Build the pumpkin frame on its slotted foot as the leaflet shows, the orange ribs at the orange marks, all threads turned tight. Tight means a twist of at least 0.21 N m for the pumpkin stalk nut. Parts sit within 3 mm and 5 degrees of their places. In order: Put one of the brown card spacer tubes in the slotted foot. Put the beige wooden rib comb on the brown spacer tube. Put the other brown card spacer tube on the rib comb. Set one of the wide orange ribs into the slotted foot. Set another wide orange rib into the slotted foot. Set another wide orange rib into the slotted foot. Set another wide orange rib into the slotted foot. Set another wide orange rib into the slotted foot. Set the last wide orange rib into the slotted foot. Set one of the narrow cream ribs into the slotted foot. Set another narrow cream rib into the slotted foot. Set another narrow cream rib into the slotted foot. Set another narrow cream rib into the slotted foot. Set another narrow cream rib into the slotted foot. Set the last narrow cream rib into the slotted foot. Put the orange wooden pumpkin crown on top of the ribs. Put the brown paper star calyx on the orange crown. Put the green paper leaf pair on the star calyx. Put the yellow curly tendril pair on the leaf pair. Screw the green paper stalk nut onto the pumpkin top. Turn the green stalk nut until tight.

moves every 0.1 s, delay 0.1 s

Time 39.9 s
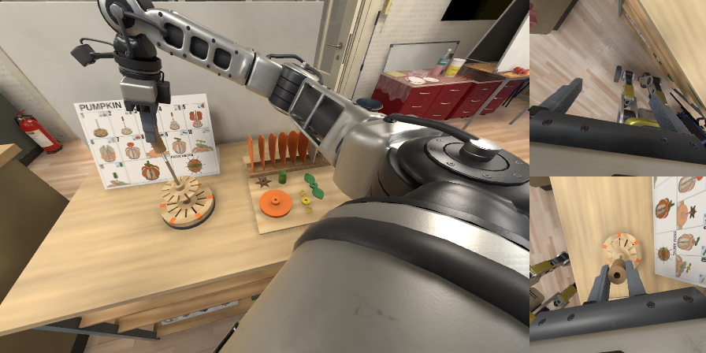C545 R434557340476597492469500595025e513532345 L413553225500600500567500574110e393520159 E452545

hold
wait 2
R499500500
R499502500
R499504500
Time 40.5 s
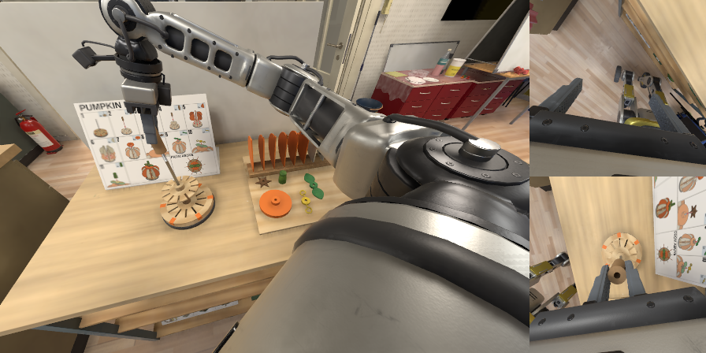C545 R434557340475597492469500595025e514533345 L413553225500600500567500574110e393520159 E452545

R500505500
R501506500
R501505500
hold
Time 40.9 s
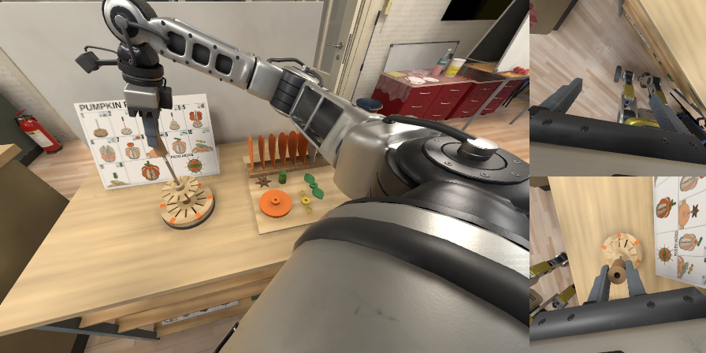C545 R434560340475597492469500595025e514534345 L413553225500600500567500574110e393520159 E452545

hold
hold
R500509500
R499520500
R499528500
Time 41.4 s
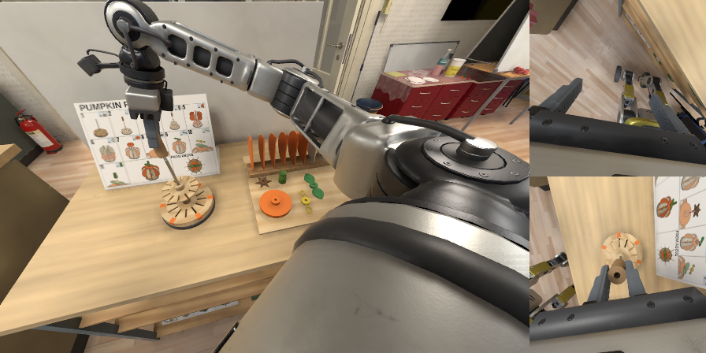C545 R434561340475597492469500595025e514535346 L413553225500600500567500574110e393520159 E452545

R500531500
R500533500
R500532500
R500531500
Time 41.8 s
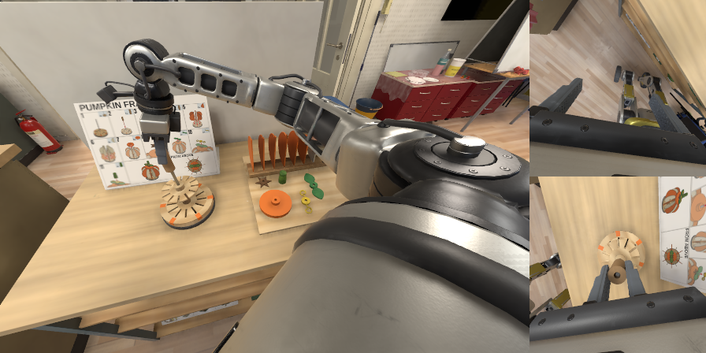C545 R434574340476597492469500595025e516541345 L413553225500600500567500574110e393520159 E452545

R500528500
R500521499
R500513500
R500506500
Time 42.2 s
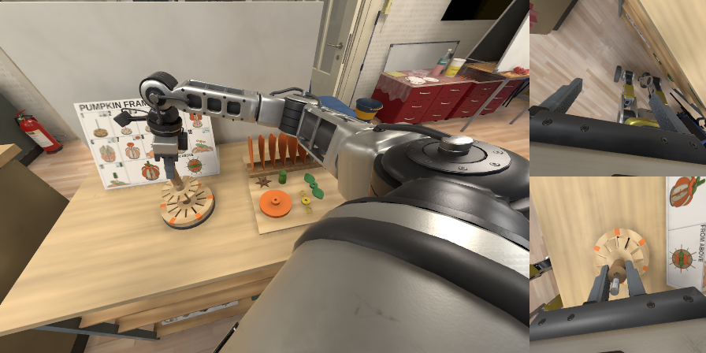C545 R434586340476597492469500595025e518546345 L413553225500600500567500574110e393520159 E452545

hold
hold
R500500500500500500511
hold
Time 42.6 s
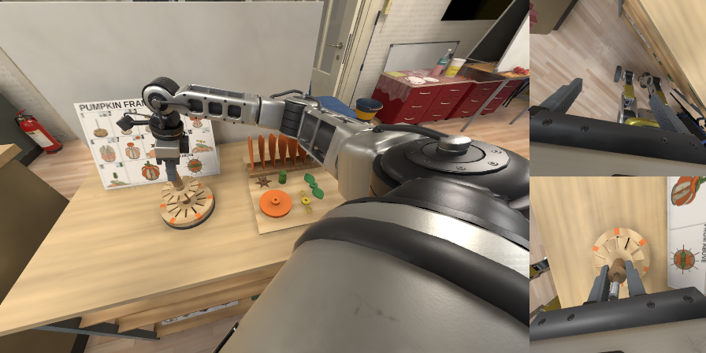C545 R434588340475597492469500595025e518547345 L413553225500600500567500574110e393520159 E452545

hold
hold
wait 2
R501491500
R504482501
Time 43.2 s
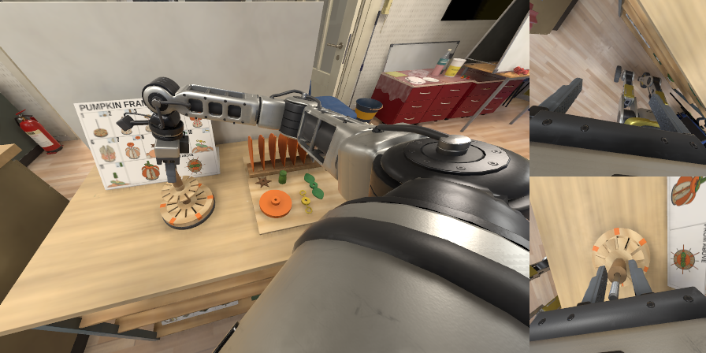C545 R434588340476597492469500595036e518547345 L413553225500600500567500574110e393520159 E452545

R509478505
R514479511500502500500
R524484522500511498500
R534489531501522496488
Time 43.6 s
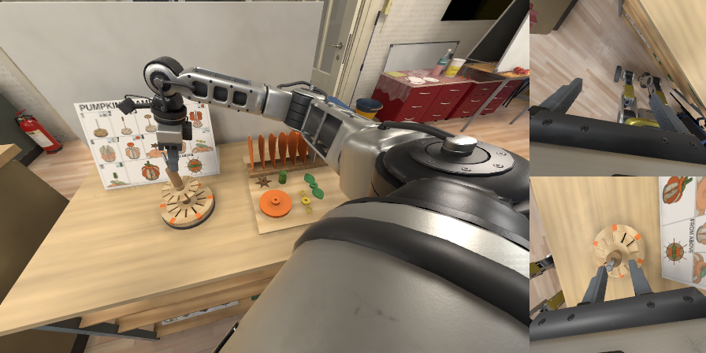C545 R439578343475597493472500596036e521543346 L413553225500600500567500574110e393520159 E452545

R538494536500534495500
R539497536499543493500
R539499535498547492500
R538501535498548493500
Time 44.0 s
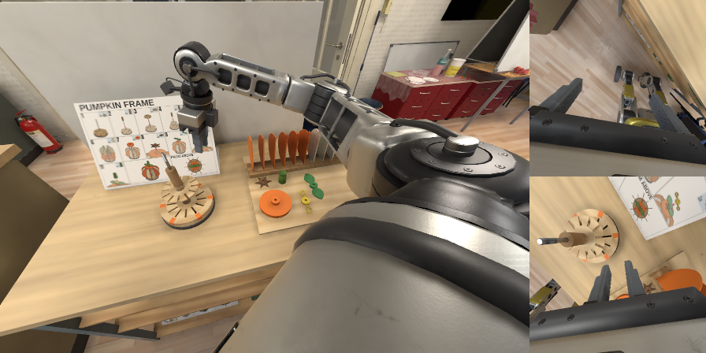C545 R455576358483599504526501596024e533540348 L413553225500600500567500574110e393520159 E452545

R538501534496548494500
R538502533495547494500
R538503533494544495500
R537504532495539496500
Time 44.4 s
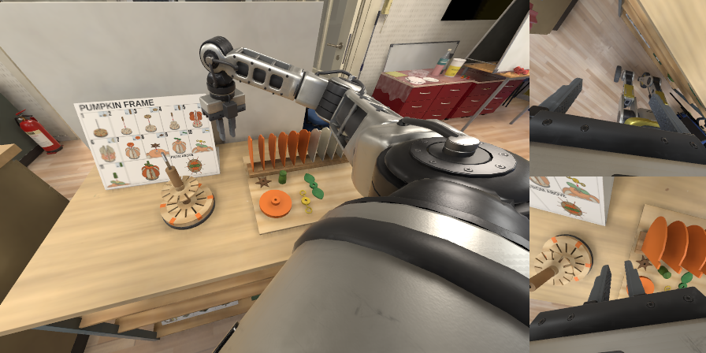C545 R472577373496600504583501555024e540539348 L413553225500600500567500574110e393520159 E452545

R533506528496527498500
R526507523498515499500
R516508515
R508508507
